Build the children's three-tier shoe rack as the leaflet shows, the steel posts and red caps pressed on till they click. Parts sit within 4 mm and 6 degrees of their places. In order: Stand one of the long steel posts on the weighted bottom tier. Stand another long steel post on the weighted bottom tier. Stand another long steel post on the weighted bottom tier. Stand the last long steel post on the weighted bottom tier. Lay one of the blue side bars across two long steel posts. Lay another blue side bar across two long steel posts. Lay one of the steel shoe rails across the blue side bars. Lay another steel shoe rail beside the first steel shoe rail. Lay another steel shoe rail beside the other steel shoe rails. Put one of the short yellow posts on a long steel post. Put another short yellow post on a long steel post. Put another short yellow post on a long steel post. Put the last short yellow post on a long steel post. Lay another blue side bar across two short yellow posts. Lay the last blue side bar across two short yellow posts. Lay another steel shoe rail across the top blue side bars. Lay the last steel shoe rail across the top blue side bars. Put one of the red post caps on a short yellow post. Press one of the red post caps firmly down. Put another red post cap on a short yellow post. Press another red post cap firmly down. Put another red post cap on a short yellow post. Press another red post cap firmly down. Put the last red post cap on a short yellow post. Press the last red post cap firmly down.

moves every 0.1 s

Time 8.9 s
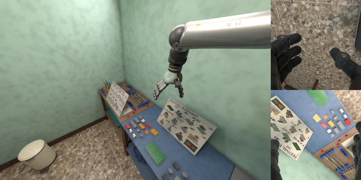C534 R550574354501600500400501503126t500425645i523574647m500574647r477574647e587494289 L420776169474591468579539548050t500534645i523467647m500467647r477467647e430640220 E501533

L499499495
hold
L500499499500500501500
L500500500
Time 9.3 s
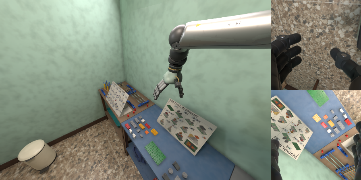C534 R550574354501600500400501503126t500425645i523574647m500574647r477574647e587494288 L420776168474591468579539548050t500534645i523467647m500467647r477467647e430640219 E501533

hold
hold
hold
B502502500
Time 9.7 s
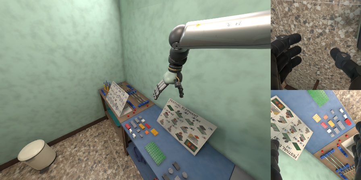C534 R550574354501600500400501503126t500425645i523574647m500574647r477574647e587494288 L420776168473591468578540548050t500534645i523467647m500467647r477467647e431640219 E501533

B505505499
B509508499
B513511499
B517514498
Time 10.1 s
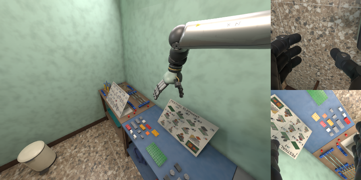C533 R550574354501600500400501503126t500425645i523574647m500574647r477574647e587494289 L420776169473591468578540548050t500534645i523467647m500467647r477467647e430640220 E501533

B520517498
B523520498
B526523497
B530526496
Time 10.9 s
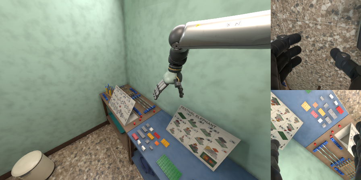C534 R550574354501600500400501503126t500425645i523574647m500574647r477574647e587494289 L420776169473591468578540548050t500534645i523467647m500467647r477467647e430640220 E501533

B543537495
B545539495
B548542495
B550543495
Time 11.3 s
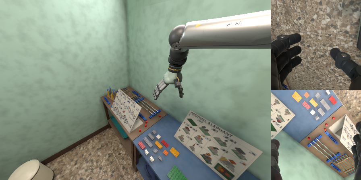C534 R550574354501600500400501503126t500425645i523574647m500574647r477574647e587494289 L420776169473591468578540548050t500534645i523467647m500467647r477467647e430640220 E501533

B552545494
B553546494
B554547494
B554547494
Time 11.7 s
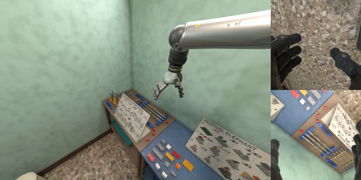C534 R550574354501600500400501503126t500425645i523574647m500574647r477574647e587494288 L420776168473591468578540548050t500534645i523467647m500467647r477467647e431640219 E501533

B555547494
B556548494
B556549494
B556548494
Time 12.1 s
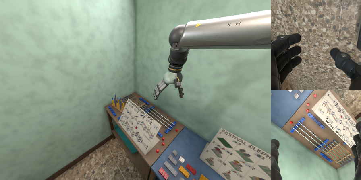C534 R550574354501600500400501503126t500425645i523574647m500574647r477574647e585494292 L420776168473591468578540548050t500534645i523467647m500467647r477467647e428640223 E501533

B556548494
B555547494
B553546494
B553546494
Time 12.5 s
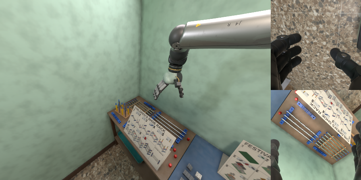C534 R550574353501600500400501503126t500425645i523574647m500574647r477574647e587494288 L420776168473591468578540548050t500534645i523467647m500467647r477467647e431640219 E501533

B551545495
B550543495
B548541495
B545539495
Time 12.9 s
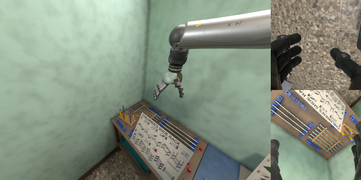C534 R550574353501600500400501503126t500425645i523574647m500574647r477574647e586494291 L420776168473591468578540548050t500534645i523467647m500467647r477467647e429640222 E501533

B543538495
B541536495
B539533496
B536531496
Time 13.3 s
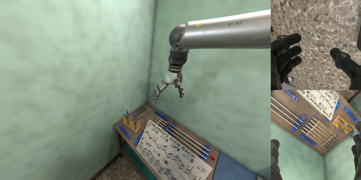C534 R550574353501600500400501503126t500425645i523574647m500574647r477574647e588494288 L420776168473591468578540548050t500534645i523467647m500467647r477467647e431640219 E501533

B533529497
B530526497
B527523497
B523520497
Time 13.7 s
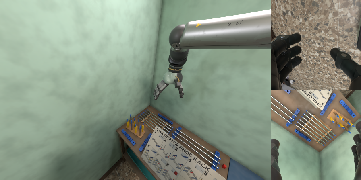C534 R550574353501600500400501503126t500425645i523574647m500574647r477574647e588494288 L420776168473591468578540548050t500534645i523467647m500467647r477467647e431640219 E501533

B520517498
B516514498
B512511499
B509508499
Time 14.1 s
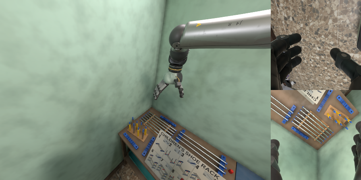C534 R550574353501600500400501503126t500425645i523574647m500574647r477574647e588494287 L420776168473591468578540548050t500534645i523467647m500467647r477467647e431640218 E501533

B505505499
hold
hold
hold
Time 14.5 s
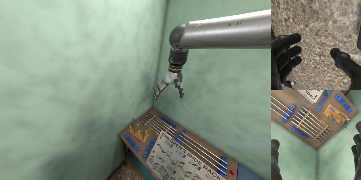C534 R550574353501600500400501503126t500425645i523574647m500574647r477574647e588494288 L420776168473591468578540548050t500534645i523467647m500467647r477467647e431640219 E501533

E488505
E462516
E428531
E398544
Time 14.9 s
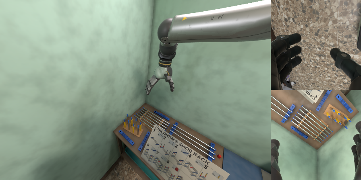C537 R533573360501600500401501489126t500425645i523574647m500574647r477574647e578493300 L429775158478591465571540558050t500534645i523467647m500467647r477467647e433638210 E493537

E382551
E383550
E403541
E436527
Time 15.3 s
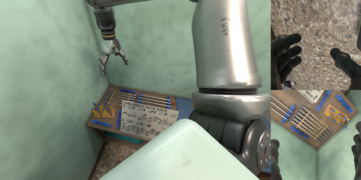C549 R467569362501600500417501444126t500425645i523574647m500574647r477574647e536489330 L471770135497591458535540585050t500534645i523467647m500467647r477467647e449634183 E465549

hold
hold
hold
hold
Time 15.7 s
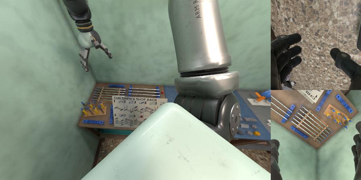C552 R453568358501600500424501434126t500425645i523574647m500574647r477574647e524488334 L482770133502591458526540588050t500534645i523467647m500467647r477467647e455633178 E459552

hold
hold
R500504498500499500500t500501500i500499500m500499500r500499500
R498508498500498500500t500504500i500496500m500496500r500496500
R498510498500497500500t500508500i500492500m500492500r500492500
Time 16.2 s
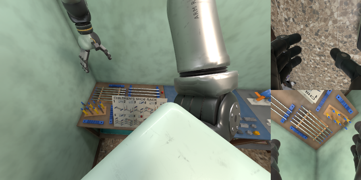C552 R452570357501600500426501433126t500427645i523571647m500571647r477571647e524489335 L482770133502591458526540588050t500534645i523467647m500467647r477467647e455633178 E459552

R497511497500496500500t500510500i500490500m500490500r500490500
R496515496500494500500t500510500i500490500m500490500r500490500
R495520496500492501500t500508499i500490499m500490499r500490499
R494524496500491501500t500507499i500490499m500490499r500490499
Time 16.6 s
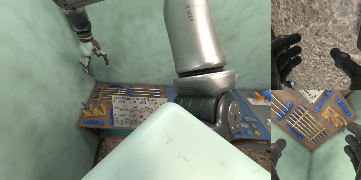C552 R450578356501600500433501426102t500438645i523557647m500557647r477557647e522492337 L482770133502591458526540588050t500534645i523467647m500467647r477467647e455633178 E459552

R494525496500491500500t500506500i500489500m500489500r500489500
R493525495500489500500t500507500i500489500m500489500r500489500
R493526495500488501500t500507500i500489500m500489500r500489500
R494526495500487501500t500509500i500489500m500489500r500489500
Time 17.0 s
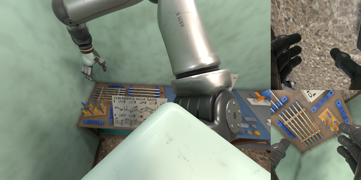C552 R447590354501600500447500415082t500445645i523544646m500544646r477544646e518497340 L482770133502591458526540588050t500534645i523467647m500467647r477467647e456633178 E459552

R494526495500486501500t500509500i500488500m500488500r500488500e491517509
R493526495500486501500t500510500i500488500m500488500r500488500
R493527496500486500500t500510500i500488500m500488500r500488500
R493526495501485500500t500510500i500488500m500488500r500488500
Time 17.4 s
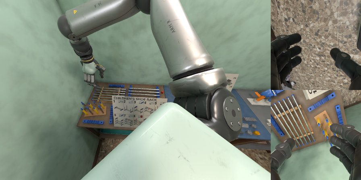C552 R443602353501600500467500406058t500456645i523531647m500531647r477531647e514503343 L482769133502591458526540588050t500534645i523467647m500467647r477467647e455633178 E459552

R493527495501485501500t500509500i500489500m500489500r500489500e490519507
R494526495500484501500t500510500i500495500m500495500r500495500e491521508
R494526496500484500500t500511500i500496500m500496500r500496500e489516504
R493526495500485501500t500512499e487513501
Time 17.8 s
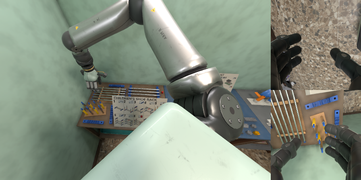C552 R440613351501600500488500401041t500465645i523523647m500523647r477523647e509511345 L482770133502591458526540588050t500534645i523467647m500467647r477467647e456633178 E459552

R493527495500485501500t500506500i500499500m500499500r500499500e488518503
R494527495500484500500t500508498i500495499m500495499r500495499e489522504
R493526495500484500500t500501500i500499500m500499500r500499500
R493526495500485501500t500504500i500501500m500501500r500501500
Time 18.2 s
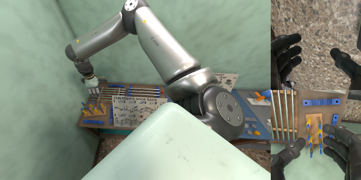C552 R436626349500600500515500401030t500473645i523520646m500520646r477520646e503519346 L482769133502591458526540588050t500534645i523467647m500467647r477467647e455633178 E459552

R493526495500486501500t500507499i500498500m500498500r500498500e490523503
R494526496500486501500t500516495i500493498m500493498r500493498
R494526496500486500500t500501500i500501500m500501500r500501500
R494524496501488500500
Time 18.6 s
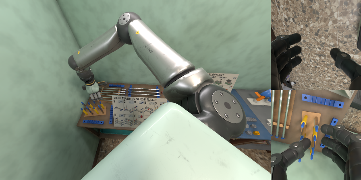C552 R433638347501600500535499406020t500481643i523518646m500518646r477518646e498527346 L482769133502591458526540588050t500534645i523467647m500467647r477467647e456633177 E459552

R494524495500489501500t500494502e491519499
R494523496500490501500e492523500
R495522497500491501500t500499501e491520498
R496520496500492500500e492516497
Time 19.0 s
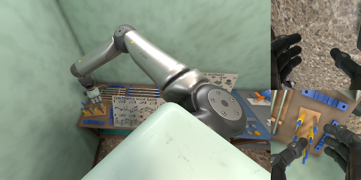C552 R430649346500600499549499413028t500477645i523521646m500521646r477521646e494536345 L482770133502591458526540588050t500534645i523467647m500467647r477467647e456633178 E459552

R496517496500493500500e491517496
R495516497501494501500e494518498
R496515497501495501500e495516498 Le499500500
R499512498500496500500
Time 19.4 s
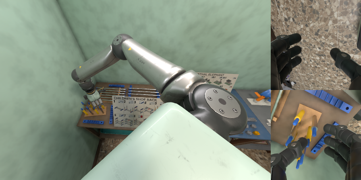C552 R428656345500600500557500418028t500476645i523522646m500522646r477522646e491543344 L482770133502591458526540588050t500534645i523467647m500467647r477467647e456633178 E459552

R499508499
R499506499500498500500
R500506498
R500503499
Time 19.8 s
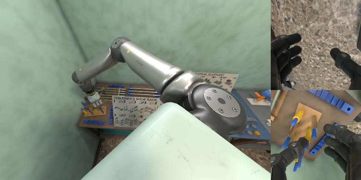C552 R427659345501600500559499419028t500476645i523522646m500522646r477522646e490546343 L482770133502591458526540588050t500534645i523467647m500467647r477467647e456633178 E459552

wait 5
R501498499
hold
hold
hold
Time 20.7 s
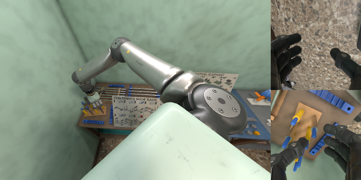C552 R427659344500600500559500419028t500476645i523522646m500522646r477522646e490546343 L482770133502591458526540588050t500534645i523467647m500467647r477467647e456633178 E459552

R500506501
R499514501
R500521500
R500525501e498525496
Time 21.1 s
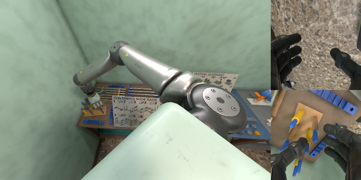C552 R427664345501600500559499419028t500476645i523522646m500522646r477522646e488550342 L482770133502591458526540588050t500534645i523467647m500467647r477467647e456633178 E459552

R501524500e499526497
R502519499e497517496
R501513500
R501509499
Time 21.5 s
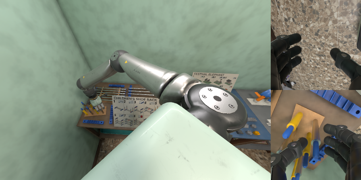C552 R426673345501600500559499419028t500476645i523522646m500522646r477522646e487558340 L482770133502591458526540588050t500534645i523467647m500467647r477467647e456633178 E459552

hold
hold
hold
R501499500t500507500i500489500m500488499r500489500
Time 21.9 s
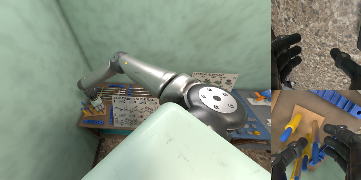C552 R427675345500600500559499419028t500476645i523522646m500522646r477522646e487559340 L482770133502591458526540588050t500534645i523467647m500467647r477467647e456633178 E459552

Rm500482494
Ri500488499m500482493r500488499
Rt500504500i500489498m500483492r500489498
Rt500507499m500483492
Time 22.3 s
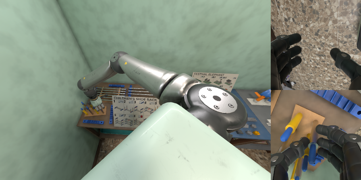C552 R427675345500600500559500419012t500479646i523507645m500509643r477507645e487559340 L482770133502591458526540588050t500534645i523467647m500467647r477467647e456633178 E459552

Rt500511497m500484491
Rt500515496m500484491
Rt500519494m500484491
Rt500521492
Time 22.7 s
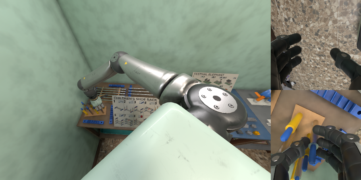C552 R427675345500600500559500419010t500482646i523504645m500509643r477504645e487559340 L482770133502591458526540588050t500534645i523467647m500467647r477467647e456633178 E459552

Rt500522490
hold
hold
R501491500
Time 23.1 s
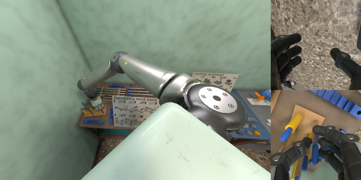C552 R427674345501600500559499419010t500484645i523504645m500512644r477504645e487559340 L482770133502591458526540588050t500534645i523467647m500467647r477467647e456633178 E459552

R501481500
R501474500
R501469499
R501461500
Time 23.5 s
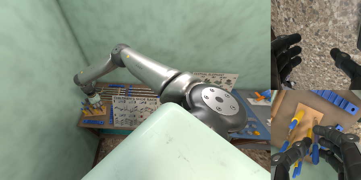C552 R427662345500600500559500419010t500484645i523504645m500512644r477504645e489552342 L482770133502591458526540588050t500534645i523467647m500467647r477467647e456633178 E459552

R502455501
R504448501
R509444503
R521449510500501500500e525464511
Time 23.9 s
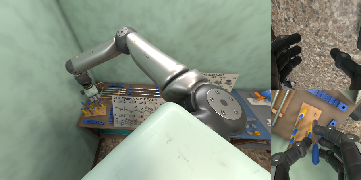C552 R429640346500600500558500419010t500484645i523504645m500512644r477504645e495538346 L482770133502591458526540588050t500534645i523467647m500467647r477467647e456633178 E459552

R533459518
R544475524499501500500
R550489527499501500500
R553501528500502500500
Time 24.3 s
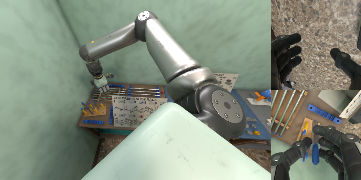C552 R446631355499600500557500418010t500484645i523504645m500512644r477504645e513528354 L482770133502591458526540588050t500534645i523467647m500467647r477467647e455633178 E459552

R552508527500502500500
R552510527500502499500e544503511
R551510527500502499500e540501507
R550511526500502500500e542507506
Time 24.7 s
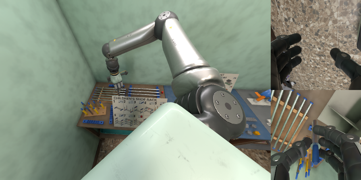C552 R471636369500600499554500416010t500484645i523504645m500512644r477504645e534529359 L482769133502591458526540588050t500534645i523467647m500467647r477467647e455633177 E459552

R551512526500502500500e546515505
R552512527500502500500e545516502 Le500500500
R551512527500502500500e541512499
R551511527501502500500e541516497 Le502499501
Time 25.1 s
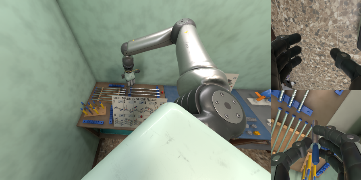C552 R493641381499600499552499414010t500484645i523504645m500512644r477504645e553535360 L482769133502591458526540588050t500534645i523467647m500467647r477467647e454633177 E459552

R551511527501503499500
R552511527
R551511526500502500500
R550511526500502500500e530514492
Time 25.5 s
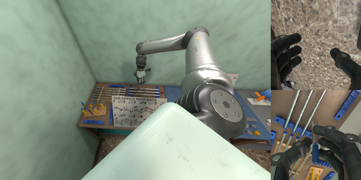C552 R516647393499600499549499413010t500484645i523504645m500512644r477504645e569541357 L482769133502591458526540588050t500534645i523467647m500467647r477467647e455633178 E459552

R551511526501502500500e525513492 Le499500500
R551511526501502500500
R551511527501502500500
R551511526500502500500
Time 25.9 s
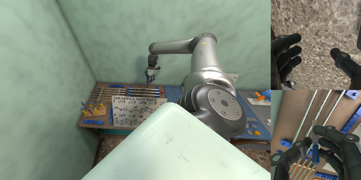C552 R539653405499600499546499411010t500484645i523504645m500512644r477504645e578546354 L481769133502591458526540588050t500534645i523467647m500467647r477467647e455633178 E459552

R550511526500502500500
R547511525e502514499
R545511522501501499500
R540510519
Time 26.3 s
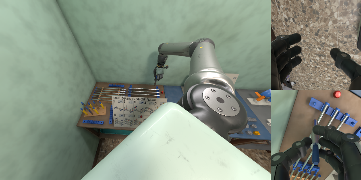C552 R557657414499600498545499410010t500484645i523504645m500512644r477504645e579551353 L481769133502591458526540588050t500534645i523467647m500467647r477467647e455633177 E459552

R532508517501501500500
R523508511
R515506506
R506502502
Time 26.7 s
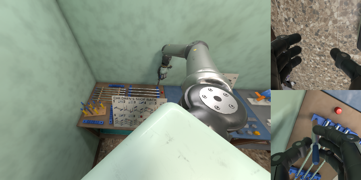C552 R568662420499600499544499410010t500484645i523504645m500512644r477504645e575554355 L481769133502591458526540588050t500534645i523467647m500467647r477467647e455633177 E459552

R502500500
hold
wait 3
R499498498
R499498497
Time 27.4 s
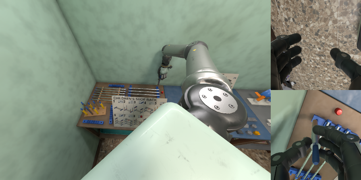C552 R568662421499600499544499410010t500484645i523504645m500512644r477504645e575555355 L481769133502591458526540588050t500534645i523467647m500467647r477467647e455633177 E459552

hold
hold
hold
R499502497
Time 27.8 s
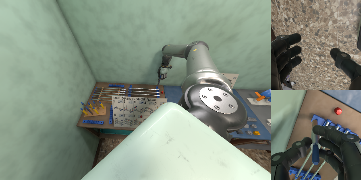C552 R568662420499600499544499410010t500484645i523504645m500512644r477504645e576555355 L481769133502591458526540588050t500534645i523467647m500467647r477467647e455633177 E459552

R498505495499500501500
R499506495498500501500
R499506496
R499506497
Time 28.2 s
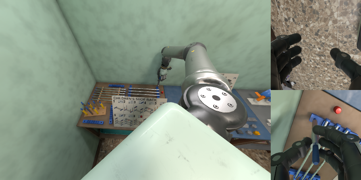C552 R568665419498600497544498410010t500484645i523504645m500512644r477504645e574556355 L481769133502591458526540588050t500534645i523467647m500467647r477467647e455633177 E459552

R500506498
R500506499
R500507499
R500508498
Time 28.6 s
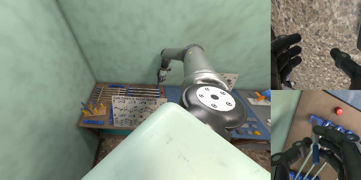C552 R568669419498600497544498410010t500484645i523504645m500512644r477504645e573558355 L481769133502591458526540588050t500534645i523467647m500467647r477467647e455633177 E459552

R500508498
R500505498
hold
hold
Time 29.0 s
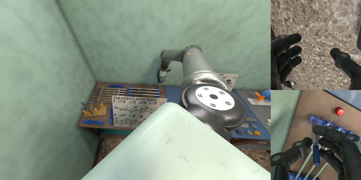C552 R568670419498600497544498410010t500485645i523504645m500512644r477504645e572560356 L482770133502591458526540588050t500534645i523467647m500467647r477467647e455633178 E459552

hold
Rt500499500m500489496
R500502498t500499500m500499500
R499508498i500501500m500501500r500501500
R499514499501500499500
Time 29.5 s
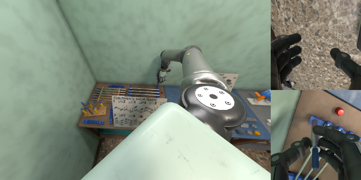C552 R568672419498600497544498410012t500483645i523504645m500512643r477504645e571561356 L481769133502591458526540588050t500534645i523467647m500467647r477467647e455633178 E459552

R499519499502500499500t500500499i500502500m500502501r500502500
R499522498502500499500t500499500i500502500m500502500r500502500
R499518498t500495500i500506501m500506501r500506501
R500512498t500491500i500513501m500512501r500513501
